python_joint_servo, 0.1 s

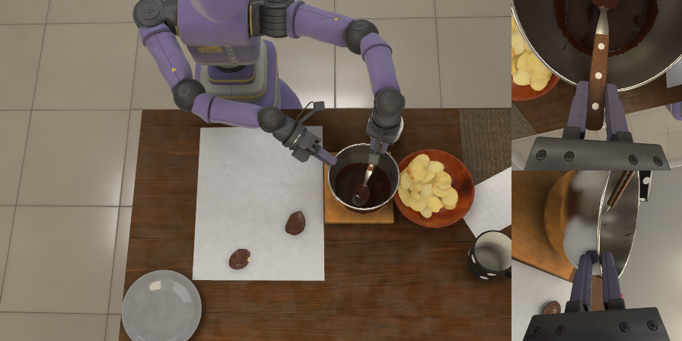R joints 97 -20 -80 57 -123 35 -66, 446 296 121, 42 80 -43, 20 38 90, 10. L joints 141 64 -116 59 -77 97 -31, 419 412 147, 16 -6 -99, -41 -91 -1, 17. Torso joints 165. Camera 1113 272 1762, -36 -9 -93, -4 100 -8
right.servo_j([1.699, -0.353, -1.400, 0.993, -2.143, 0.608, -1.145])
right.gripper.move(0.010)
left.servo_j([2.453, 1.124, -2.017, 1.035, -1.338, 1.689, -0.535])
left.gripper.move(0.017)
torso.move(0.165)

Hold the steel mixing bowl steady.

right.servo_j([1.695, -0.360, -1.404, 0.979, -2.135, 0.607, -1.155])
right.gripper.move(0.009)
left.servo_j([2.501, 1.439, -1.924, 1.320, -1.307, 1.470, -0.517])
left.gripper.move(0.000)
